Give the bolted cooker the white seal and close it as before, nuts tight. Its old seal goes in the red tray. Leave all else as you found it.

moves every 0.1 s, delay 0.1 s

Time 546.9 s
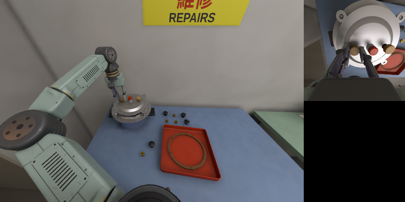C538 R454591374509600501599491507027e424558291

R500512499
R500509499
R500506499
R500503500
R500500500
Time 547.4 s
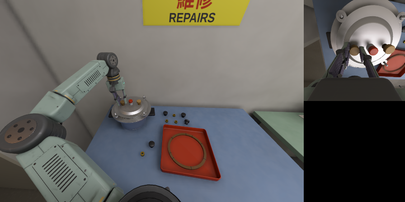C538 R454597374509600501599491507027e423561290

hold
hold
R500500500500501500510
hold
R500500499500500499500
hold
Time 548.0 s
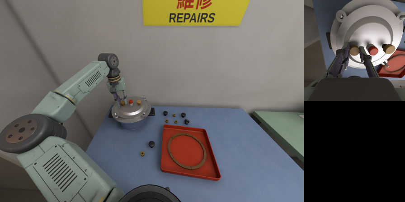C538 R454597374508600501599492506027e423561290

hold
hold
hold
hold
R500494500
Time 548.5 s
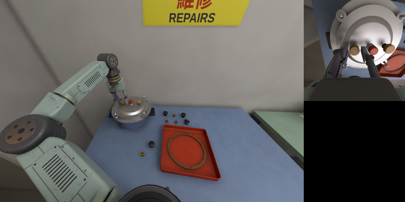C538 R454597374509600501599490506037e423561290

R500484500
R505477500500500500496
R514477500500498501500
R529481499500497501500
R546488498500497501500
